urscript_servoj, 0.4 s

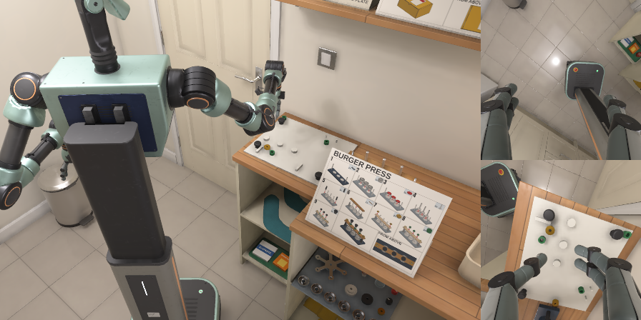R joints 27 33 70 29 -100 5, 526 -482 170, 0 -1 -100, 96 -27 0, 41, tips 0 -30 146, 12 29 147, -12 28 147. L joints -39 25 138 19 -96 109, 213 285 126, 0 -1 -100, 0 -100 1, 126, tips 0 75 145, 12 -74 147, -12 -74 147. Torso joints 931. Base. Camera -925 -381 1203, 75 3 -66, 1 -100 -3
servoj([0.4708, 0.5713, 1.2265, 0.5061, -1.7429, 0.0861]) # right
rq_move(172) # right
set_thumb([0.000, -0.030, 0.146]) # right
set_index([0.012, 0.029, 0.147]) # right
set_middle([-0.012, 0.028, 0.147]) # right
servoj([-0.6854, 0.4422, 2.4153, 0.3398, -1.6692, 1.8976]) # left
rq_move(0) # left
set_thumb([0.000, 0.075, 0.145]) # left
set_index([0.012, -0.074, 0.147]) # left
set_middle([-0.012, -0.074, 0.147]) # left
set_torso([0.931])
set_base([0.000, 0.000, 0.0000])

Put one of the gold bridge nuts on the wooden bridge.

servoj([0.4662, 0.5731, 1.2365, 0.5116, -1.7485, 0.0916]) # right
set_thumb([0.000, -0.029, 0.146]) # right
servoj([-0.6903, 0.4510, 2.4161, 0.3440, -1.6634, 1.9037]) # left
set_base([0.001, -0.001, -0.0015])
